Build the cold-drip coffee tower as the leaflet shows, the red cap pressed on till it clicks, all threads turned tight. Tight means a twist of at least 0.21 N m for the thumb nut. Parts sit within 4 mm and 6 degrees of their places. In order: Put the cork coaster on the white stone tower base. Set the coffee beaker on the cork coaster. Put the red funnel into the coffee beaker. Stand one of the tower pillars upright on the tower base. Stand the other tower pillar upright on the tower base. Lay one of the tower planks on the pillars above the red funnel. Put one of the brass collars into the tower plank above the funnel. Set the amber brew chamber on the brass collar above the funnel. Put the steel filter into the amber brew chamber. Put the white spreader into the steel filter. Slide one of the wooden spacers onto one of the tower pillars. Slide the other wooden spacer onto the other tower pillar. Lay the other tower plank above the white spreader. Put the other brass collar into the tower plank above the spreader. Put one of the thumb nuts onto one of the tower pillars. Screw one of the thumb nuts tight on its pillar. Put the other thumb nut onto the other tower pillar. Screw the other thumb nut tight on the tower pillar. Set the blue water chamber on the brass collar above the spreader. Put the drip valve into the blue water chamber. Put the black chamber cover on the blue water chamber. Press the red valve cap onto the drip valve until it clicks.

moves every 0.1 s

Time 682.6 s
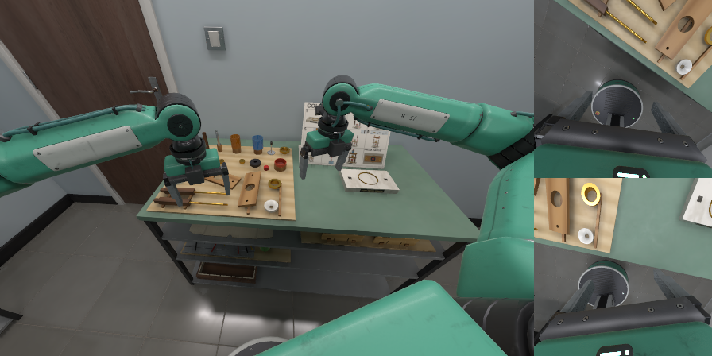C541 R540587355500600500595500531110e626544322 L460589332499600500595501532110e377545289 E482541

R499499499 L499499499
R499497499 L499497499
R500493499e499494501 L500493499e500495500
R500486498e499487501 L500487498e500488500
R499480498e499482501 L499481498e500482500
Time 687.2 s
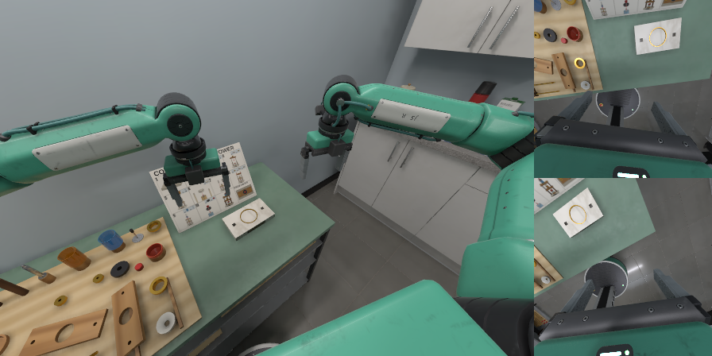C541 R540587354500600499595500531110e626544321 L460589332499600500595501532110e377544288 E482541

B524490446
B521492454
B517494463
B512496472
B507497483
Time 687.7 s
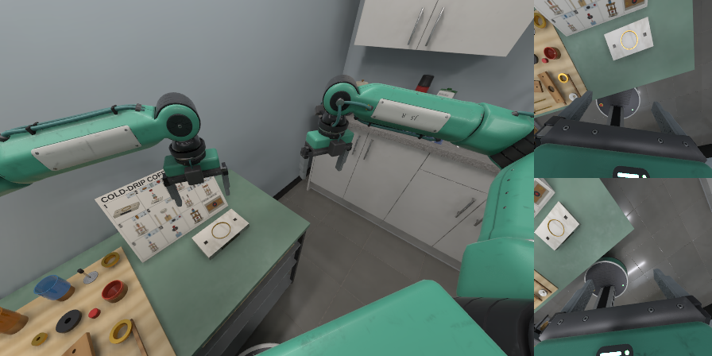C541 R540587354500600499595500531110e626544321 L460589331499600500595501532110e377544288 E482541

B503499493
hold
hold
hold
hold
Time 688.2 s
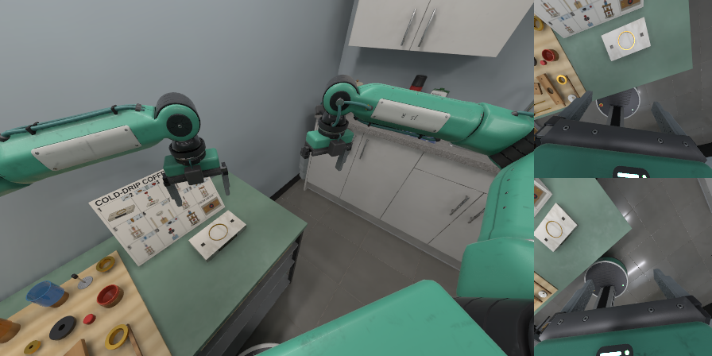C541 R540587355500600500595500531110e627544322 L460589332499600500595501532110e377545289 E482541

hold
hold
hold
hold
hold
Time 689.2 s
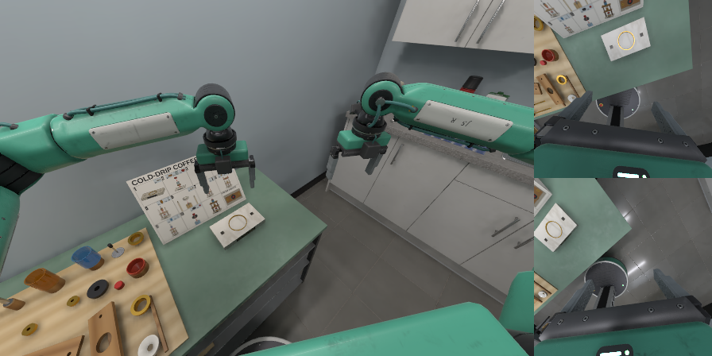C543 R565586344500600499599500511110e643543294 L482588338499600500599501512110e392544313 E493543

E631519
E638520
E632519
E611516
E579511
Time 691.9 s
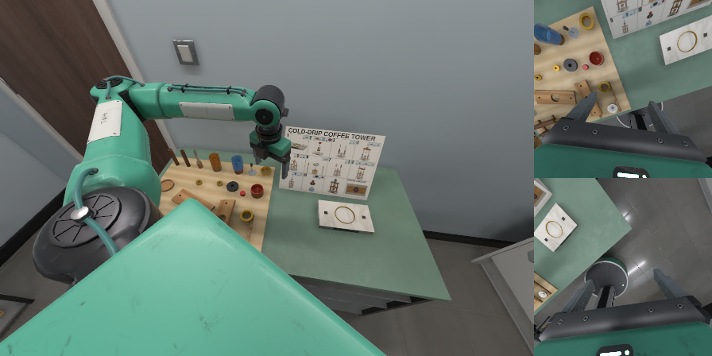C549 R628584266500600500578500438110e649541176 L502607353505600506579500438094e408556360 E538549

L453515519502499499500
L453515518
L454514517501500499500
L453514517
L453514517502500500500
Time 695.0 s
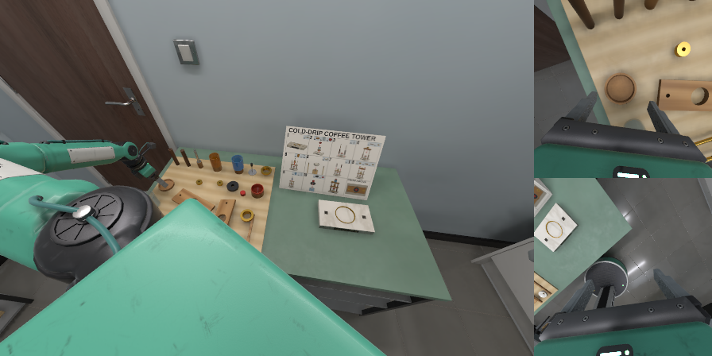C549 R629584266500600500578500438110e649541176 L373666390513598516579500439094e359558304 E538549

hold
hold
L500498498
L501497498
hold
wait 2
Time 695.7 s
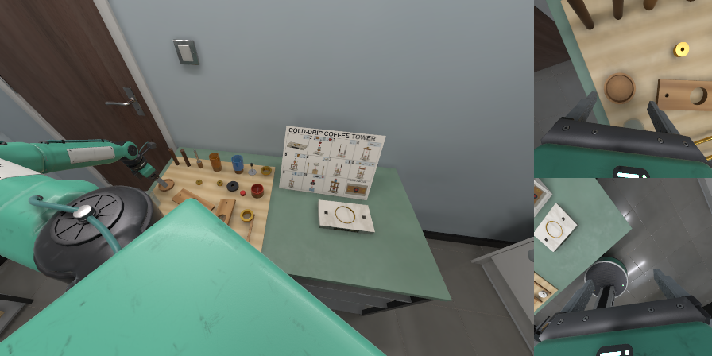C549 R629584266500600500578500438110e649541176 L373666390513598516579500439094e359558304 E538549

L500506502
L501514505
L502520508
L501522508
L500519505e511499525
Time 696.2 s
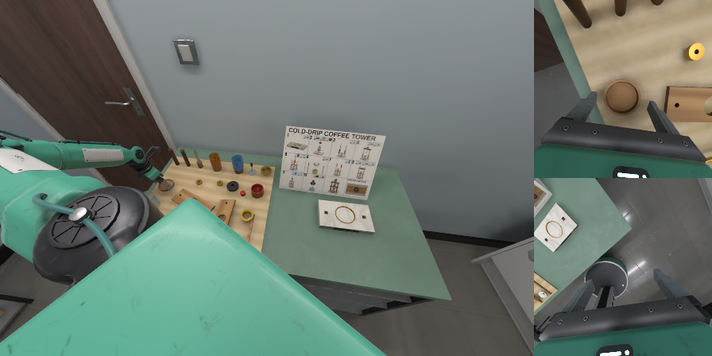C549 R629584266500600499578500438110e649541176 L374675394513598516579500439094e362560312 E538549

L499514501e510495521
L499508499
hold
hold
hold
L501498498500500500475
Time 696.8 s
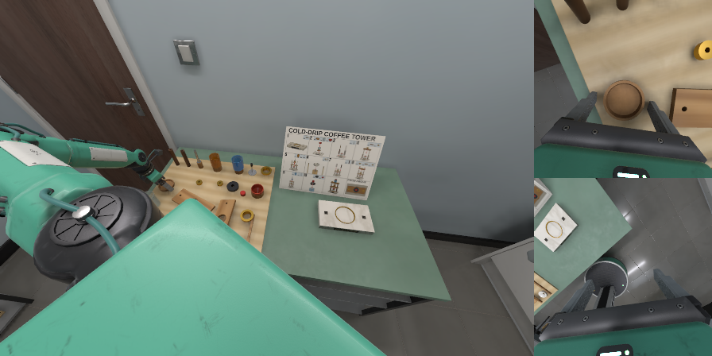C549 R629584266500600500578500438110e649541176 L374679394513598516579500439094e365559317 E538549

hold
L500499499
hold
hold
L500499499500500500495
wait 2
L502489499
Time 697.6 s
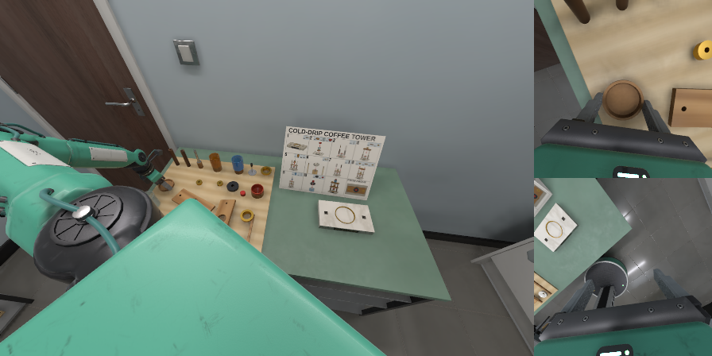C549 R629584266500600499578500438110e649541176 L374678394513598516579500439073e365559317 E538549

L504479498
L514478495
L527483493
L541488492
L550491490e500494499
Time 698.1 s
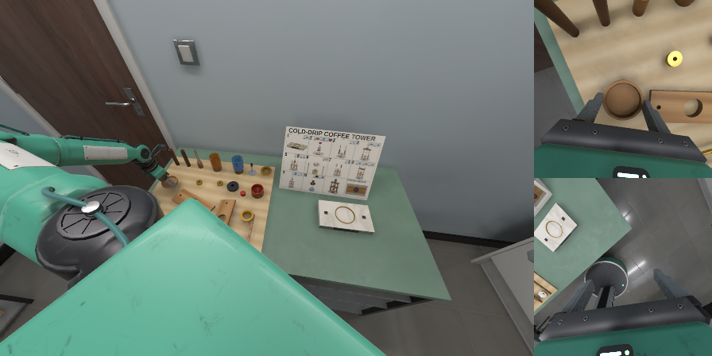C549 R629584266500600500578500438110e650541176 L382670392513598516579500439073e363555312 E538549

L554492488e501499502
L555493487
L554494488
L555494488
L554494488
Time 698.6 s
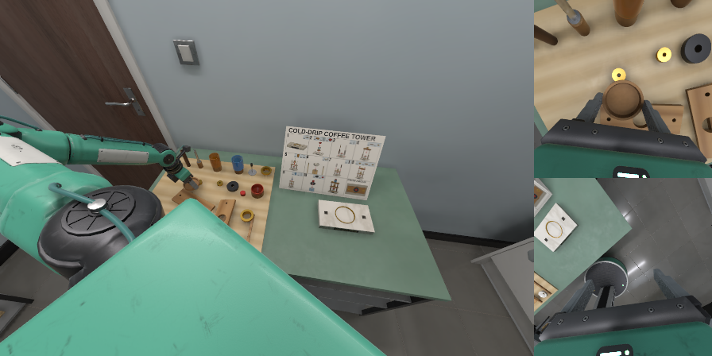C549 R629584266500600499578500438110e649541176 L414667386512598517579500439073e364554316 E538549

L555494487
L553494488
L553494488
L553494488
L555494488499501499500
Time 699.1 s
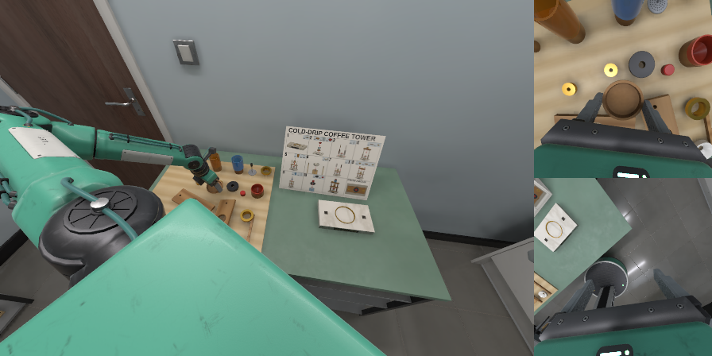C549 R629584266500600499578500438110e649541176 L440665380512598517579500439073e371557328 E538549

L554495487
L554495488
L553495488500500500500
L554496488e536507536
L553498488
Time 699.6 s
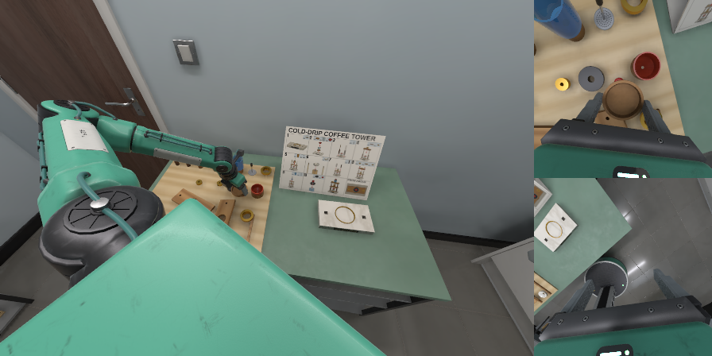C549 R629584266500600499578500438110e649541176 L469663374513598516579500439073e386561345 E538549

L554498489
L553499488
L554499488
L553501488
L553501489500500500500e554509524
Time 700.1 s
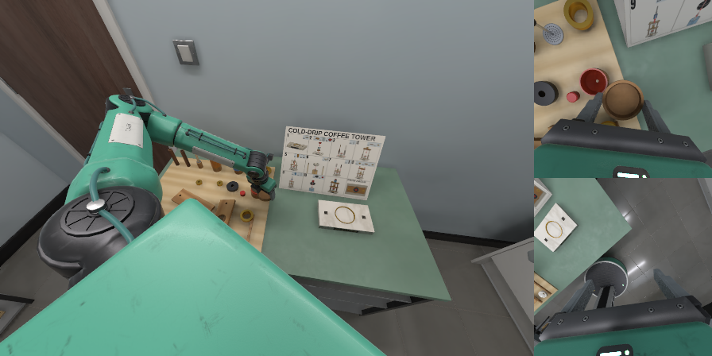C549 R628584266500600499578500438110e649541176 L502663368513598517579500439073e410567361 E538549

L552501489e555506521
L552502489
L553502489
L553502489
L554502489e557510506
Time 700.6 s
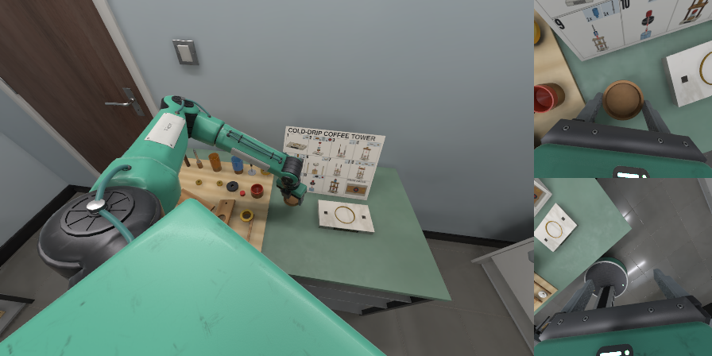C549 R628584266500600500578500438110e649541176 L530664362513598516579500439073e438572369 E538549

L554503489e558508503
L554502489
L554502489
L553502489
L552502490e553507490
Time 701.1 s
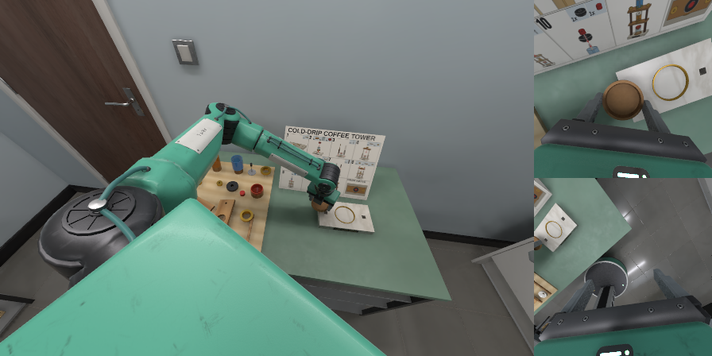C549 R628584266500600500578500438110e648541176 L560666356513598516579500439073e467577368 E538549

L552502490
L549501491
L538502492
L526500495
L512499497
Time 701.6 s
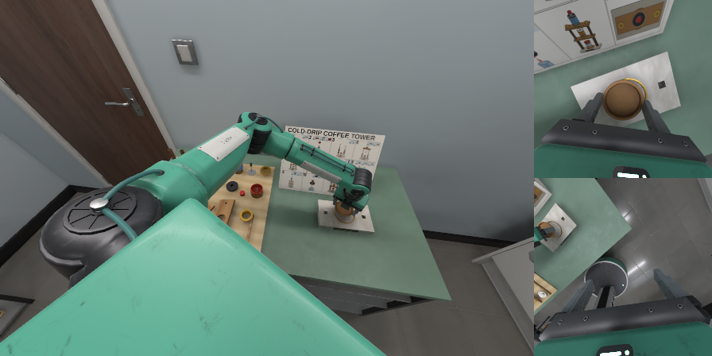C549 R628584266499600500578500438110e648541176 L583667351513598516579500439073e489580361 E538549

L502499499
hold
hold
hold
L499499499500500501500
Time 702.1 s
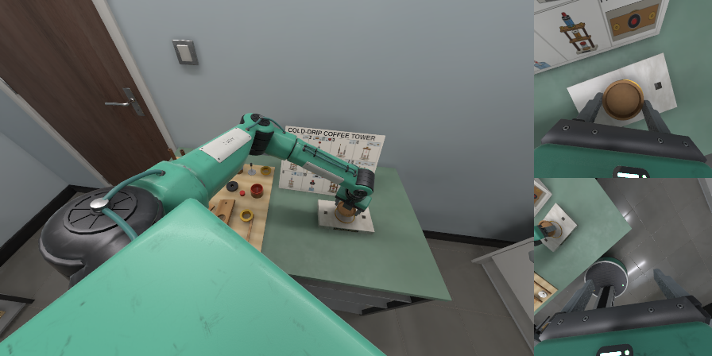C549 R628584266500600500578500438110e648541176 L584667351513598516579499439073e490580361 E538549

L499500499
L499502498
L498504498
L499505497
L499505497
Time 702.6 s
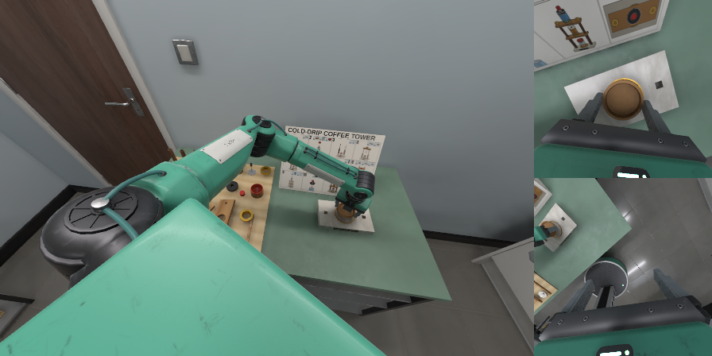C549 R628584266500600500578500438110e648541176 L584669350512598516579500439073e491581360 E538549

L499504497
L499504498
L500504498e504499498
L500504498e504499498
L499503498e503503498
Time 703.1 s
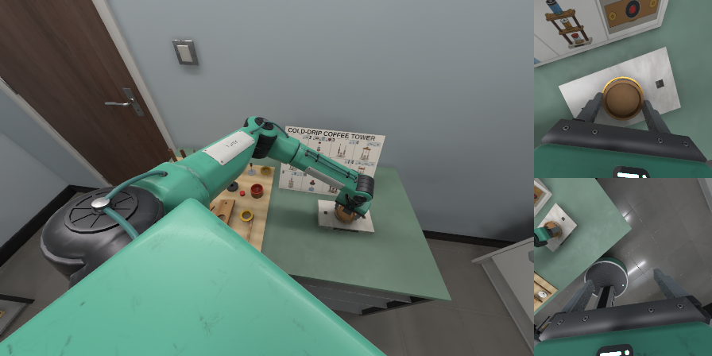C549 R628584266500600500578500438110e648541176 L584671349513598516579500439073e492582359 E538549

L498505499
L499505500
L499505500
L499504499
hold
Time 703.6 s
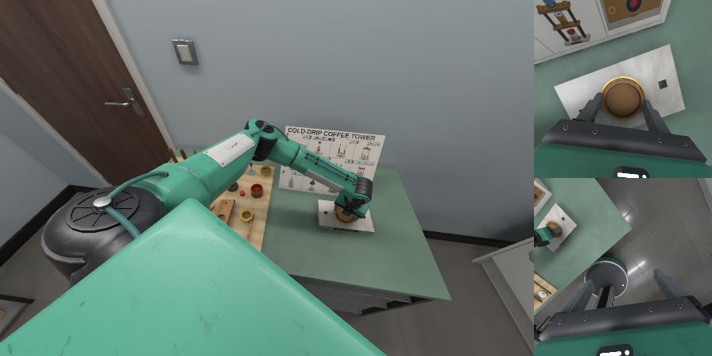C549 R628584266500600500578500438110e648541176 L584674349513598516579500439073e492584359 E538549

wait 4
L498500500
L497500500
hold
hold
L498500500500500500514
hold
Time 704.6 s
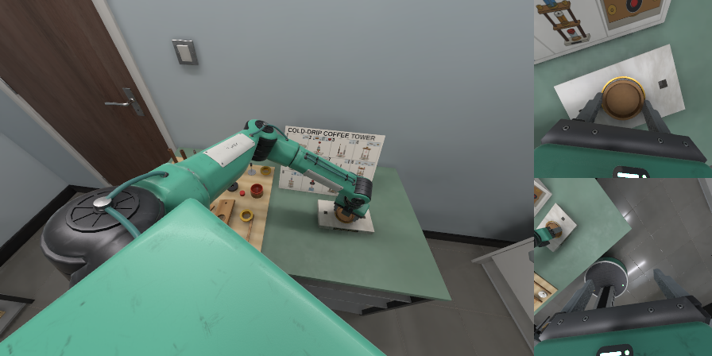C549 R628584266499600500578500438110e648541176 L584674349513598517579500439077e492584359 E538549

hold
hold
hold
L499492500
L499483500
L494481500
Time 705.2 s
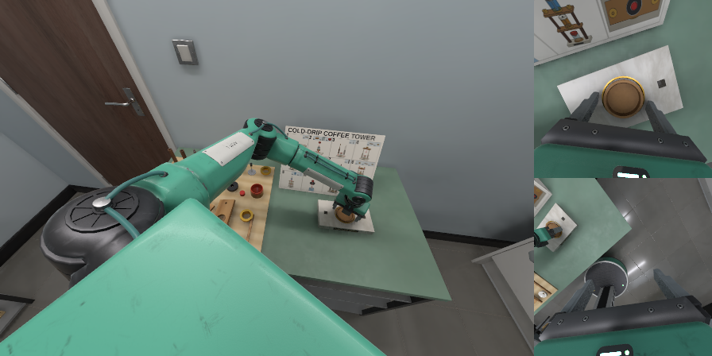C549 R628584266499600500578500438110e648541176 L584672349513598516579500439087e491583360 E538549

L487486500500500500496
L475491502
L462494503499500501500e471492512
L451495503e462490514
L447494503498500501497e456492513
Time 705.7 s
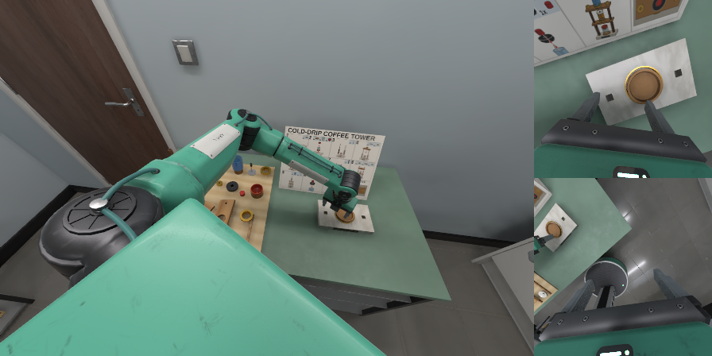C549 R628584266499600500578500438110e648541176 L569667350512598516579500439083e477578365 E538549

L445495503e453493511
L445496503499500501500e453493508
L444496503499500501500e450491506
L444496503498500501500
L445496503498500501500
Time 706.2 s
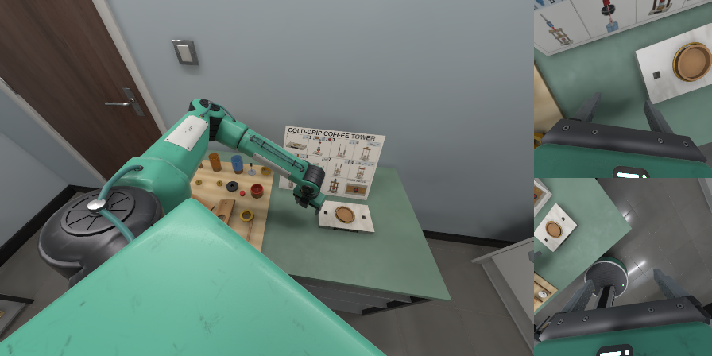C549 R628584266499600500578500438110e649541176 L540665352511598514579500439080e450574370 E538549

L445497503498500502500
L445497503
L445496503499500501500e450488491
L446496503499500501500
L446496504499500501500
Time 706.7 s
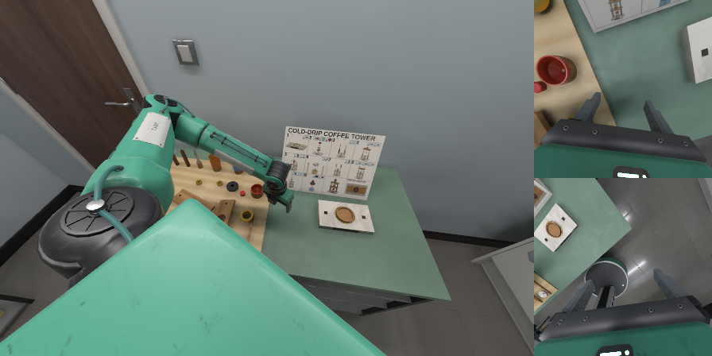C549 R628584266500600500578500438110e649541176 L510663354509599511579500439080e422569365 E538549

L446497503499500501500
L445496503499500501500
L446496503499500501500
L446496504499500501500
L446496504499500501500
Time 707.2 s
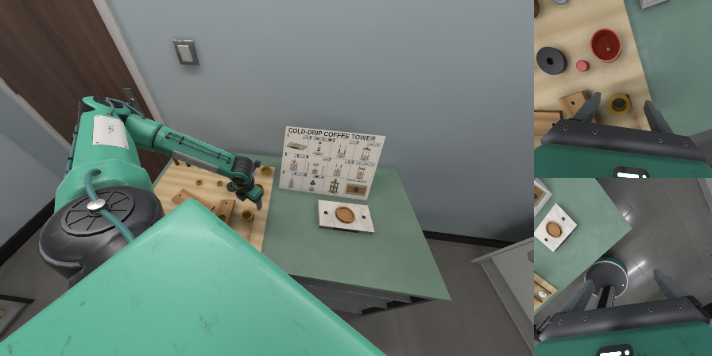C549 R628584266500600500578500438110e649541176 L481662357507599509579500439080e394564351 E538549

L447496503499500501500
L446497503499500502500
L446497504499500501500
L446496504499500501500e467490458
L446496504499500501500e469492458
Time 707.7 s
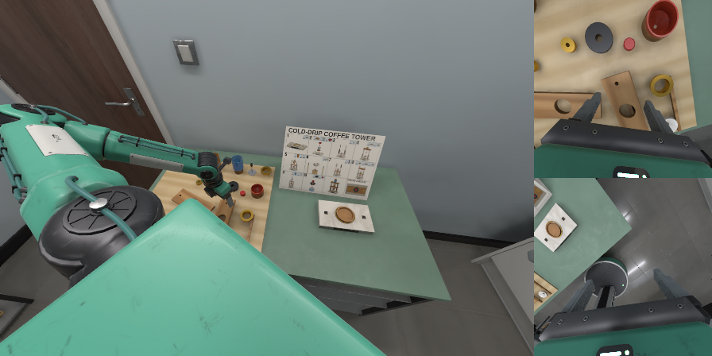C549 R629584266500600500578500438110e649541176 L452660359505600507579500438080e372557329 E538549

L447496503499500501500e473494459
L446496504e477493458
L446496504499500501500e482493462
L446497504499500502500
L445496504499500502500
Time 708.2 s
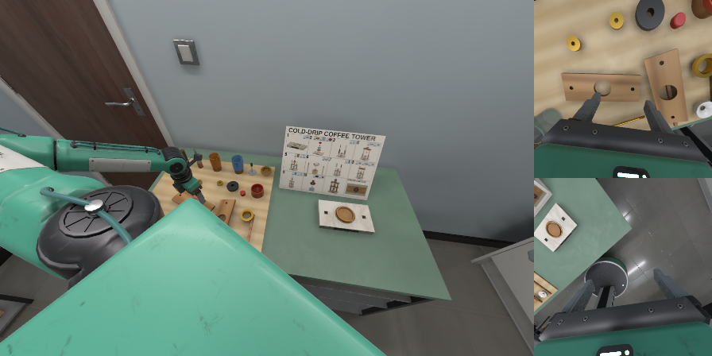C549 R629584266500600500578500438110e649541176 L423658362504600504579500438080e360553307 E538549

L446496503e490492470
L446496504499500501500e492495473
L445497504e494495477
L446498504499500502500e495495480
L446498504e497497485
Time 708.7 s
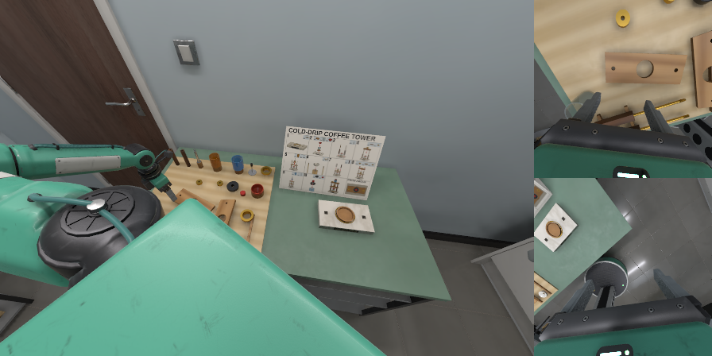C549 R629584266500600500578500438110e649541176 L396657364502600502579500438080e356550293 E538549

L447498504e498498489
L449499503499500501500e498500491
L457500502
L469500501500500501500
L483499500
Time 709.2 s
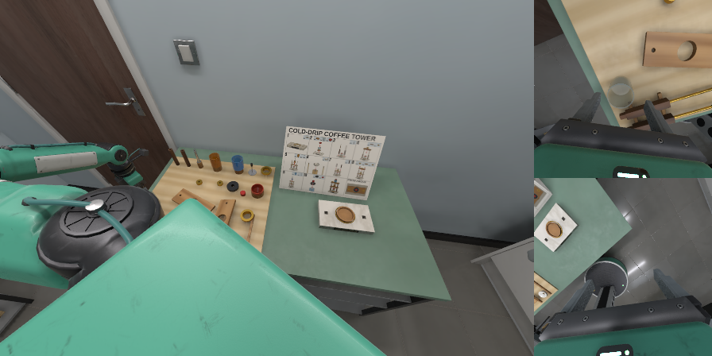C549 R629584266500600500578500438110e650541176 L369657366501600500579500438080e356550288 E538549

L494498499500500501500
hold
L501499499
hold
hold
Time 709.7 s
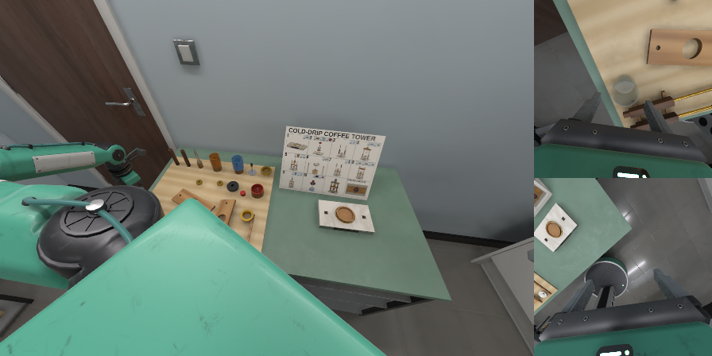C549 R629584266500600499578500438110e649541176 L368657366500600500579500438080e356549288 E538549

hold
L501499499
hold
hold
L502505498
L503512498
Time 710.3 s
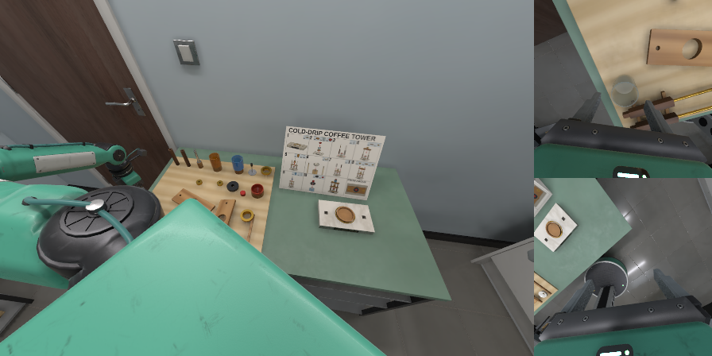C549 R629584266500600500578500438110e649541176 L368658366500600500579500438080e356550289 E538549

L503518498500499500500
L501520499
L500518499
L500513498
L500506498
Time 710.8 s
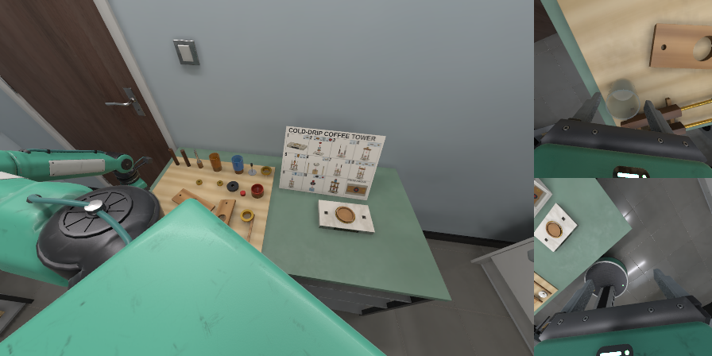C549 R629584266500600499578500438110e649541176 L369667366500600500579500439080e357552294 E538549

hold
L500499499
L500499499
L500499499500500500471
hold
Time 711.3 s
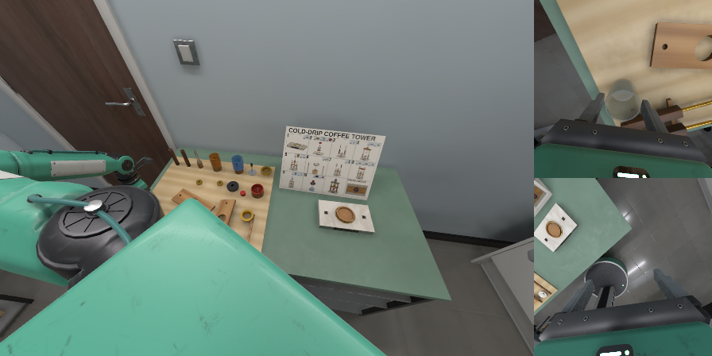C549 R629584266500600500578500438110e649541176 L369668366500600500579500439058e357552295 E538549

hold
hold
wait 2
L501489499e498501492
L504480499
L514480498
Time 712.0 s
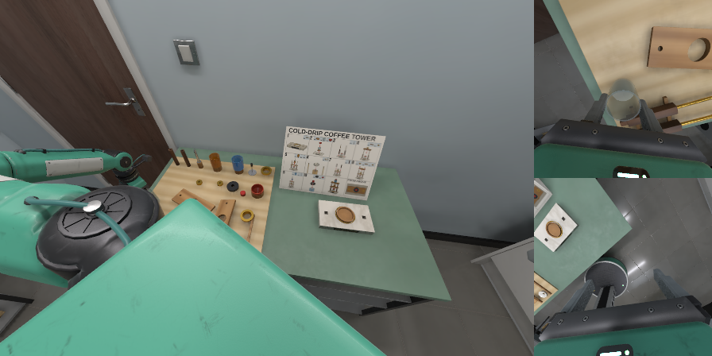C549 R629584266500600499578500438110e650541176 L370663366500600500579500439057e356552292 E538549

L526484496
L539489496
L548492495e502500508
L552494495
L553495494
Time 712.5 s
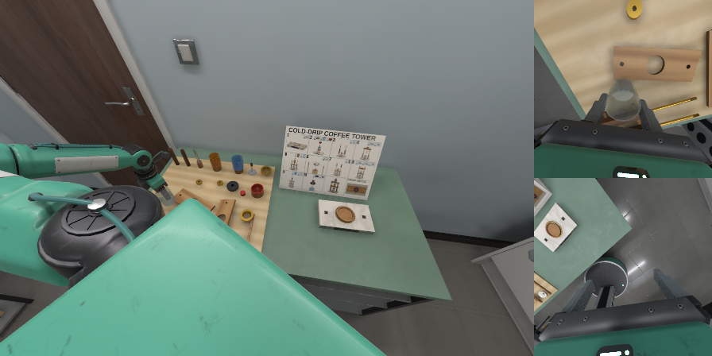C549 R629583266500600499578500438110e649541176 L393658364499600500579501439057e357549295 E538549

L553496494
L552497495e507507524
L553497495e508509526
L553497495e511510530
L553497495
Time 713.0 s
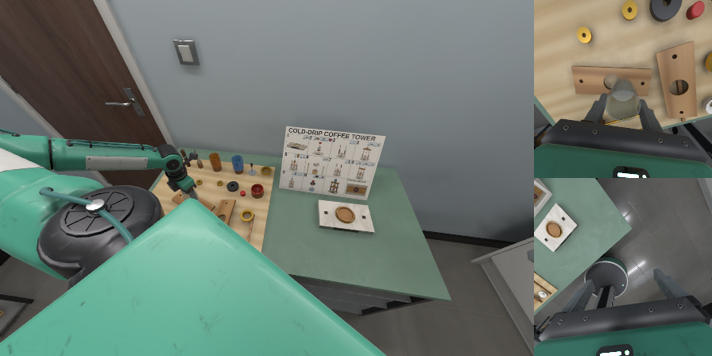C549 R629584266500600500578500438110e649541176 L422658362499600501579501439057e361553308 E538549

L553496495499501499500
L552497494
L551498495500500500500
L552498495
L552497495
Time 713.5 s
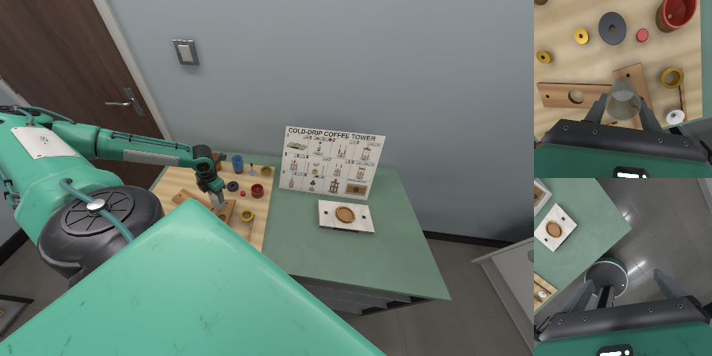C549 R629584266500600499578500438110e649541176 L451657359500600500579501439057e371557328 E538549

L553498494
L552498495
L552498495
L551498495e544507538
L552499495499500500500
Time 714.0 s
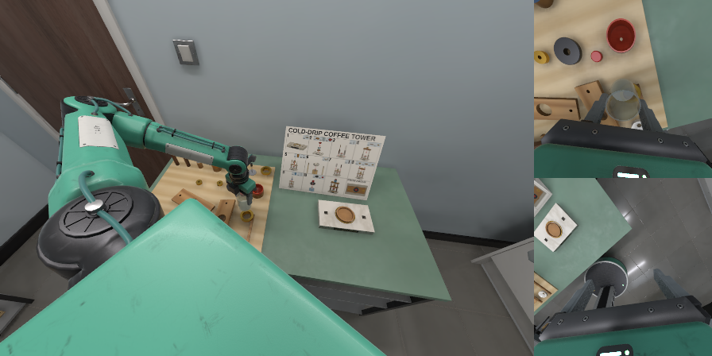C549 R628584266500600500578500438110e649541176 L479656357500600501579501439057e391562349 E538549

L552498496
L552498495
L552498496
L551499496e551506522
L551498496e554505519
